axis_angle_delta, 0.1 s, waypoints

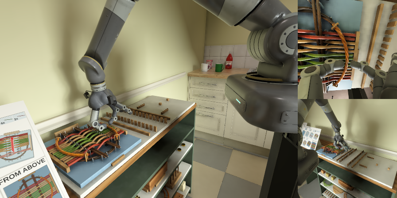R 633 -74 62, -5 -10 -99, -38 -92 11, 15, tips 0 -20 158, 30 125 157, 0 18 160, -30 124 157. Base. Camera 309 518 390, 20 -93 -31, -98 -20 -4

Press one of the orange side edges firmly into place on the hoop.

position: 0.0 0.0 -0.3; rotation: 0.02 -0.55 0.83 0.6; thumb: 0.0 0.1 0.0; index: 0.0 0.0 0.0; middle: 0.0 0.0 0.0; ring: 0.0 0.0 0.0
base: 0.0 0.0 0.0
